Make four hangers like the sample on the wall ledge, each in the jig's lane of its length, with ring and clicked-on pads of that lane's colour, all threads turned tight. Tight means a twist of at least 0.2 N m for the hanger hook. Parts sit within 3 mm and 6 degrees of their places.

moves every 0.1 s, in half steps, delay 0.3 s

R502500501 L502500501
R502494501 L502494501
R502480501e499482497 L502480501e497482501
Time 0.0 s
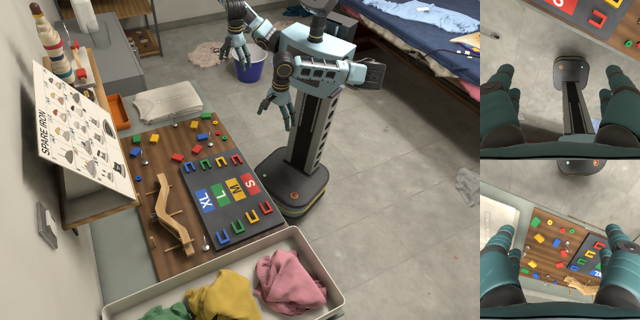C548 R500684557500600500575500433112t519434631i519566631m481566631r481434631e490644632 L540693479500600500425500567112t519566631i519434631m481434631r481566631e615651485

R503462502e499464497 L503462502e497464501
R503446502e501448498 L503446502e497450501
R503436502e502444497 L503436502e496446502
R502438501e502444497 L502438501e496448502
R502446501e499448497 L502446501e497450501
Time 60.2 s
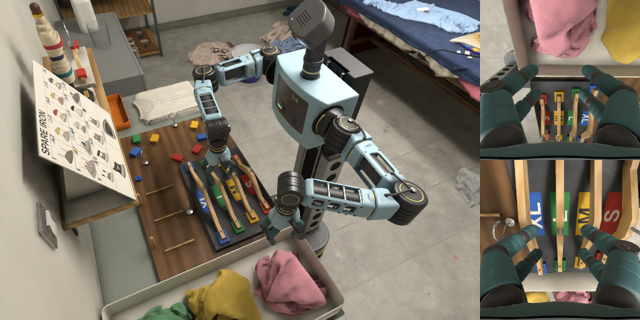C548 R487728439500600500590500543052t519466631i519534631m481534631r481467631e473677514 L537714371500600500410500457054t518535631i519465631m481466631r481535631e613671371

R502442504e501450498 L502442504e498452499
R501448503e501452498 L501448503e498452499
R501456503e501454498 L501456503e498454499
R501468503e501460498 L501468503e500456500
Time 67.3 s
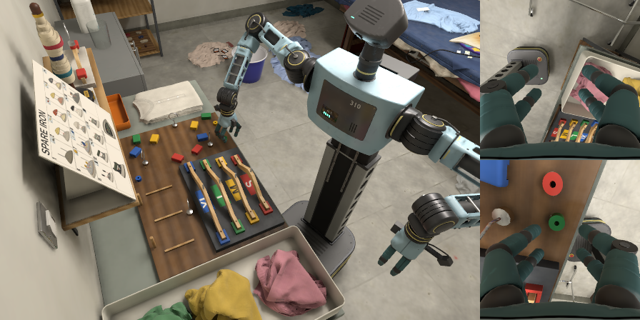C548 R493757519500600500577500564046t519469631i519531631m481531631r481469631e525650566 L609698344500600500426500433054t518535631i519465631m481466631r481535631e681656366

R494542501t500513500i500488500m500488500r500512500
R494540501m500488500r500512500
Rt500506499i500489500m500489500r500511500
Rt500505499i500496500m500495500r500505500
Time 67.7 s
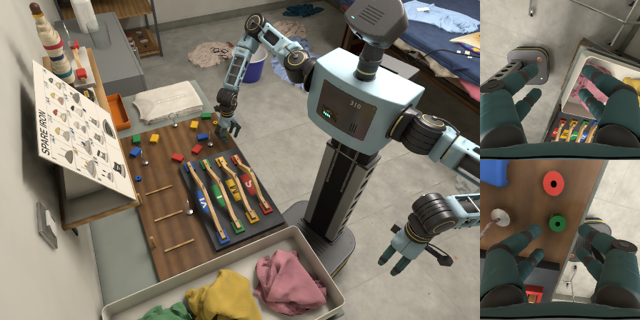C548 R492759519500600500577500564042t519471632i519529631m481529631r481471631e524651566 L609698344500600500426500433054t518535631i519465631m481466631r481535631e681656366

Ri500496500m500496500r500504500
Rt500504499i500497499m500496499r500504499
Rt500505498i500492497m500493497r500507497
hold
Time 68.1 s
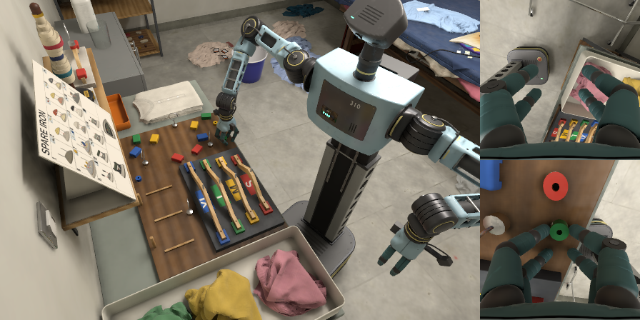C548 R492763519500600500577500564021t519481631i519519631m481518631r481482631e521653564 L609698344500600500426500433054t518535631i519465631m481466631r481535631e681656366

R500496500t500505499i500491497m500494498r500505498
R500480496m500497499
R502462485
R501452453i500492498
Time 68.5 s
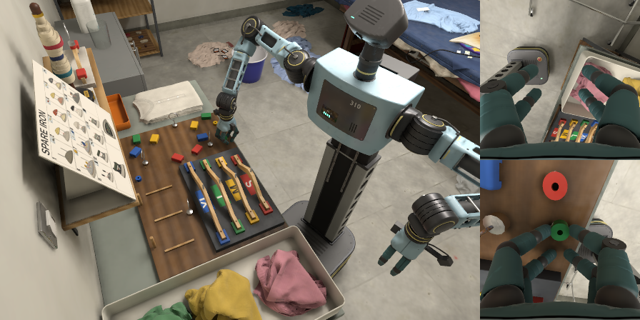C548 R492763519500600500577500564019t519483630i519518631m481512629r481488629e521653564 L609698344500600500426500433054t518535631i519465631m481466631r481535631e681656366

R499448419
R498450387
R497450370
R496450365
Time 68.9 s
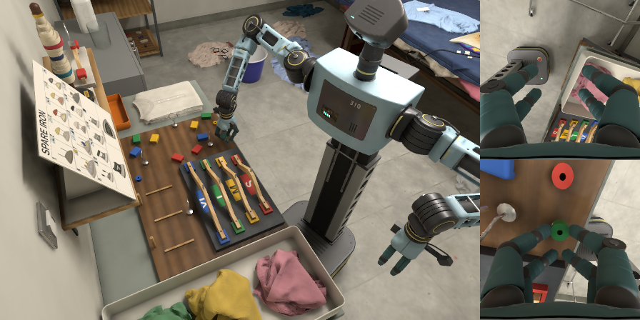C548 R492756514500600500577500564019t519483631i519518631m481510628r481490628e522652565 L609698345500600500426500433054t518535631i519465631m481466631r481535631e681656366

R498448364
R498448364
R498448364499500502500e426528411
R498448364
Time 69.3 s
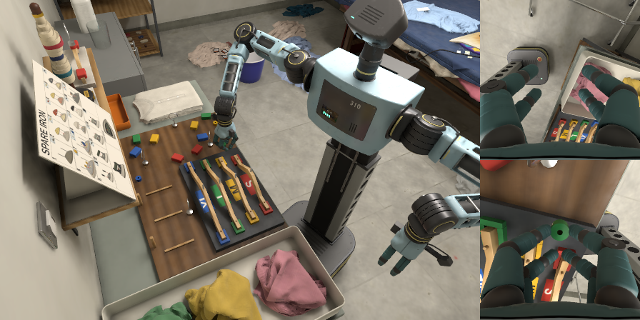C548 R491748492500600500577500564019t519483631i519518631m481510628r481490628e513657558 L609698344500600500426500433054t518535631i519465631m481466631r481535631e681656366

R497448366
R498448364
R497448366
R497450373
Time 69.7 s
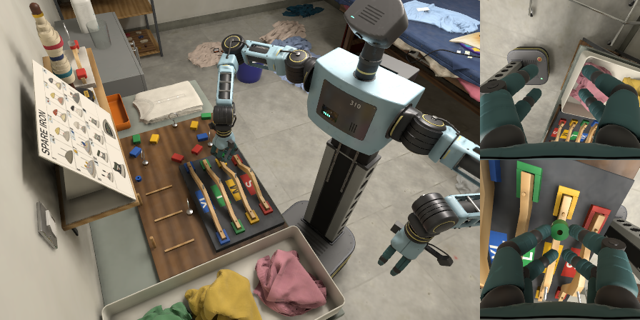C548 R491738465500600501577500564019t519483631i519518631m481510628r481490628e498663538 L609698344500600500426500433054t518535631i519465631m481466631r481535631e682656366

R501458387
R502482418
R500506451e493498448
R499514478e497500475
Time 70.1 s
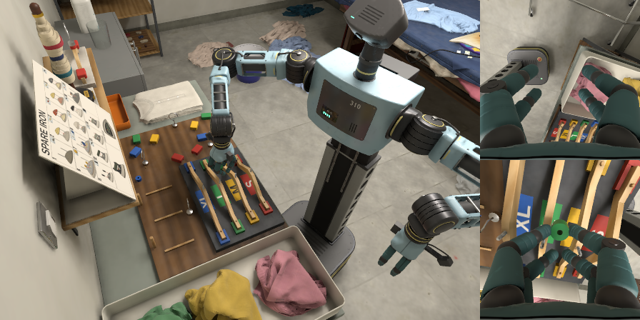C548 R490730444500600501577500564019t519483631i519518631m481510628r481490628e492664523 L609699344500600500426500433054t518535631i519465631m481466631r481535631e682656366

hold
hold
R501500503
hold
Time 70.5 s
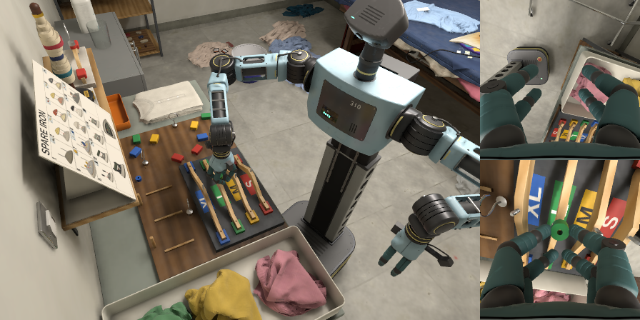C548 R490730435500600501577500564019t519483631i519518631m481510628r481490628e490665511 L609699344500600500426500433054t518535631i519465631m481466631r481535631e682656366

hold
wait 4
R501500506498500499500
R500502504
R500506504
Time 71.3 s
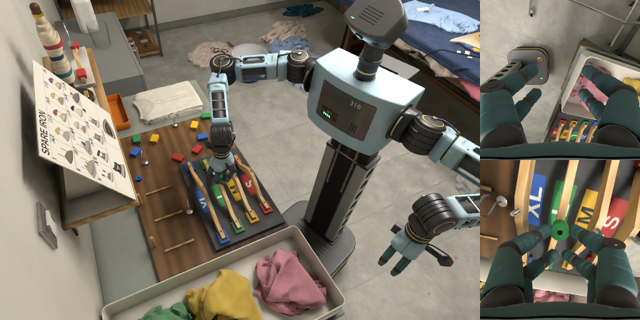C548 R490730435500600500577500564019t519483631i519518631m481510628r481490628e490665511 L609698344500600500426500433054t518535631i519465631m481466631r481535631e682656366

R501510503498500499500
R501516503
R501520503
R501522503
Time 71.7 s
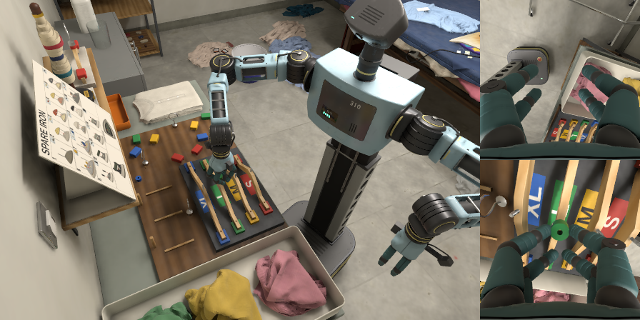C548 R490731435500600499577500564019t519483631i519518631m481510628r481490628e490665512 L609698344500600500426500433054t518535631i519465631m481466631r481535631e682656366

R501524503
R501520503
R501518503
hold
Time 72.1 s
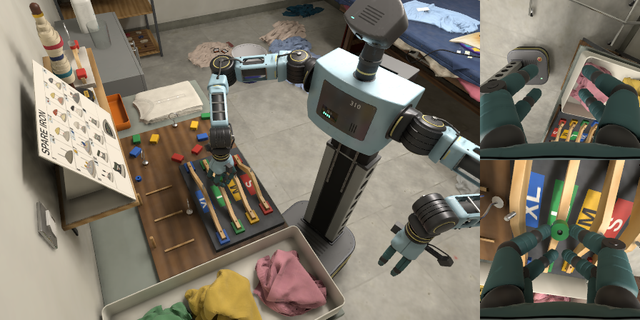C548 R490735435501600499577500564019t519483631i519518631m481510628r481490628e491667512 L609699344500600500426500433054t518535631i519465631m481466631r481535631e682656366

hold
hold
hold
Rt500503499i500496499
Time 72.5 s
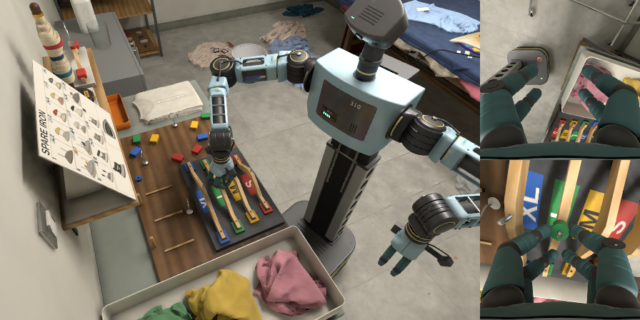C548 R490737435501600499577500564019t519483631i519518631m481510628r481490628e491667511 L609699344500600500426500433054t518535631i519465631m481466631r481535631e682656366

Rt500501500i500501500
Rt500498500i500502500m500502500r500498500
Rt500495500i500504500m500505500r500495500
Rt500489500i500510500m500514502r500487502
Rt500487500i500512500m500518502r500482502
Rm500516502r500484502
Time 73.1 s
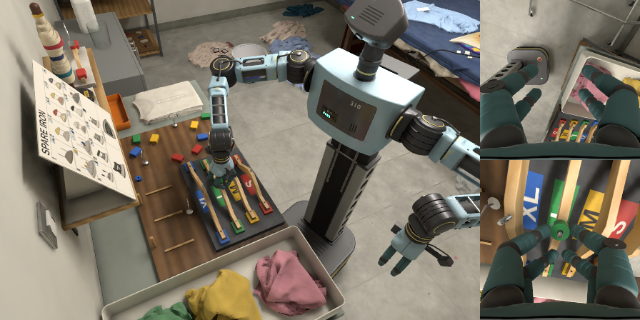C548 R490737435501600499577500564021t519482631i519519631m481510628r481490628e491667511 L609699344500600500426500433054t518535631i519465631m481466631r481535631e682656366

Rt500495500i500505500m500511501r500489501
hold
hold
R502488501r500498500
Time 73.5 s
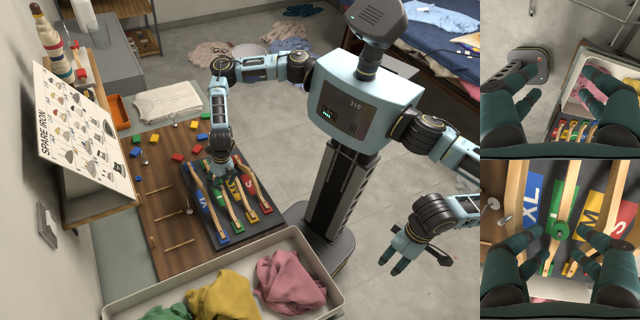C548 R490737436501600499577500564044t519470631i519530631m481525630r481475630e491667512 L609698344500600500426500433054t518535631i519465631m481466631r481535631e682656366

R501468503
R501446522
R498434551
R496446589
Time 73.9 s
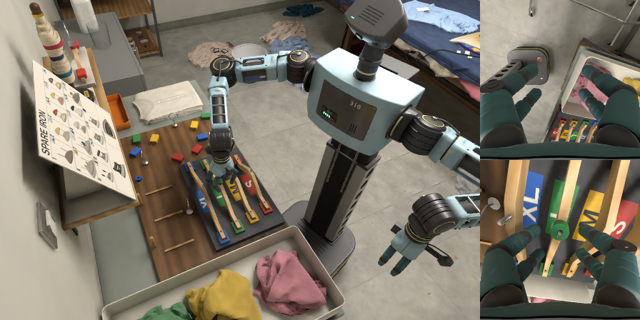C548 R490737435501600499577500564047t519468631i519531631m481531631r481470631e491667512 L609699344500600500426500433054t518535631i519465631m481466631r481535631e682656366

R493478623
R492508644
R492524651503500499500
R491528653
